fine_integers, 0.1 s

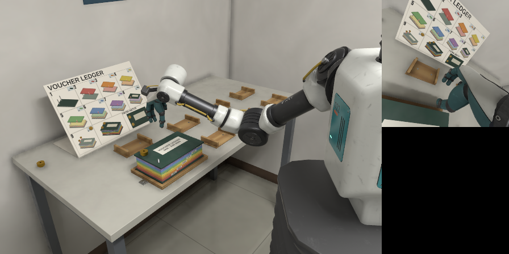R 552 -506 127, 1 0 -100, 69 -72 0, 44, tips 15 17 125, 24 76 125, 6 76 125, -10 40 66, -21 39 59. Base. Camera 295 556 651, 11 -89 -45, -99 -11 -2
55213,-50564,12739,29129,11753,112,4425,1507,1680,12467,2393,7614,12499,584,7597,12542,-954,4003,6598,-2142,3884,5942,0,0,0

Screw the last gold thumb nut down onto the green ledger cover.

54877,-50448,12990,29113,11727,151,4443,1525,1681,12472,2396,7621,12493,581,7589,12545,-956,4002,6578,-2156,3949,5913,871,-495,188
